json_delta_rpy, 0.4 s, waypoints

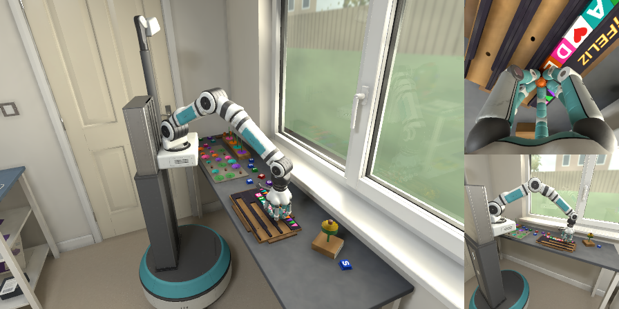R 507 -437 41, -2 10 -100, 100 -7 -3, 19, tips 0 -18 146, 16 -5 147, 10 14 146, -10 14 147, -17 -6 147. Base. Camera 253 -1343 776, 7 90 -42, 99 -10 -6

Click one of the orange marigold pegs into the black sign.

{"arm": {"position": {"x": -0.7, "y": 0.5, "z": 13.7}, "rotation": {"roll": -3.5, "pitch": -0.5, "yaw": 0.0}, "grip": 0.15, "thumb": {"thumb_x": 0.0, "thumb_y": -3.6, "thumb_z": -0.9}, "index": {"index_x": 3.0, "index_y": -0.9, "index_z": -1.0}, "middle": {"middle_x": 2.2, "middle_y": 3.1, "middle_z": -0.7}, "ring": {"ring_x": -1.9, "ring_y": 2.9, "ring_z": -0.6}, "little": {"little_x": -3.0, "little_y": -1.2, "little_z": -0.8}}, "base": {"forward": 0.1, "left": -0.1, "turn_left": 0.0}}
